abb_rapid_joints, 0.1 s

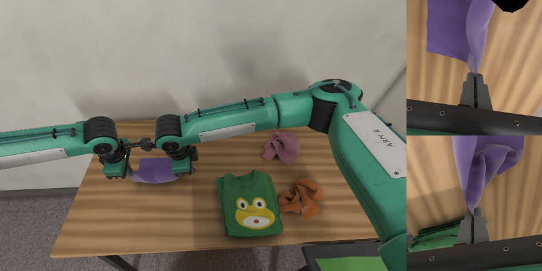R joints 86 11 -101 103 75 -91 4, 503 22 899, 15 -18 -97, 99 0 16, 2. L joints 82 53 -97 122 70 -78 -18, 503 222 896, 16 0 -99, -99 0 -16, 2. Torso joints 642. Base. Head -3 46. Camera 136 -3 1434, 69 -4 -72, -5 -100 0
T_ROB_R: MoveAbsJ [85.9,10.8,-100.6,102.8,75.0,-90.9,4.4], vmax, fine, tool0;
T_ROB_R: g_MoveTo 1.9;
T_ROB_L: MoveAbsJ [82.2,53.1,-97.3,122.0,69.8,-78.0,-18.3], vmax, fine, tool0;
T_ROB_L: g_MoveTo 1.9;
Set_torso [642.3];
Set_base [0.0,0.0,0.0];
Set_head [-3.0,45.7];

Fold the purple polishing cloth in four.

T_ROB_R: MoveAbsJ [84.7,10.7,-100.8,103.1,75.5,-90.7,4.7], vmax, fine, tool0;
T_ROB_R: g_MoveTo 1.3;
T_ROB_L: MoveAbsJ [81.2,53.2,-97.8,122.4,70.1,-78.0,-18.0], vmax, fine, tool0;
T_ROB_L: g_MoveTo 0.1;
